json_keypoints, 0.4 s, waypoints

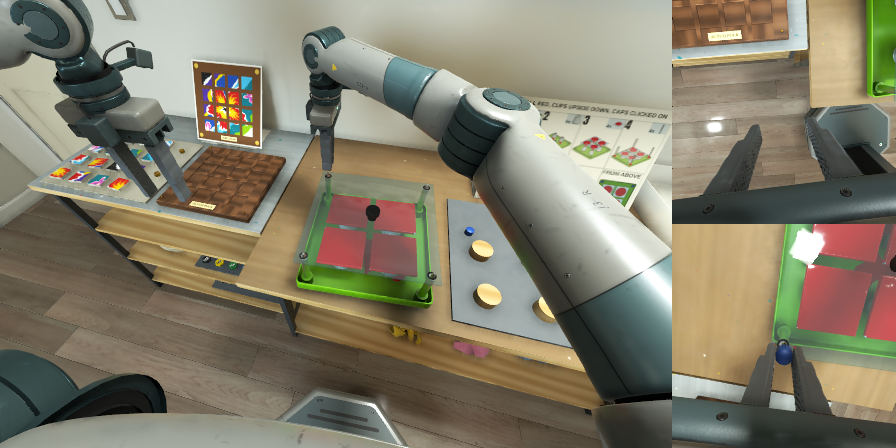R 695 134 161, 0 0 -100, -100 1 0, 21. L 431 389 257, 0 0 -100, 0 -100 0, 60. Base. Camera 131 16 587, 63 11 -77, 17 -99 0
{"right": {"points": [695.3, 134.6, 281.0, 715.5, 134.1, 160.9, 674.7, 134.5, 161.0]}, "left": {"points": [430.3, 389.8, 377.1, 430.5, 349.4, 257.2, 430.6, 429.5, 257.0]}, "base": [0.0, 0.0, 0.000]}

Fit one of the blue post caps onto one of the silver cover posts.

{"right": {"points": [694.8, 135.3, 253.3, 709.0, 135.0, 133.2, 680.0, 135.1, 133.3]}, "left": {"points": [430.7, 389.5, 377.1, 430.8, 349.3, 257.1, 431.0, 429.3, 257.0]}}
